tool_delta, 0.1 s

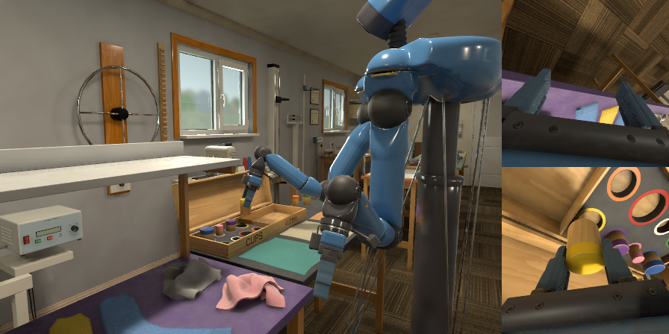R -25 317 1399, -34 94 -7, 21 0 -98, 47. L 149 347 684, -28 91 -32, -18 -37 -91, 94. Base. Camera 441, 0 12 99, 100 1 0

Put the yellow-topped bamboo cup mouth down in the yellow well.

R489509517499500497492 L500500500 B500500500
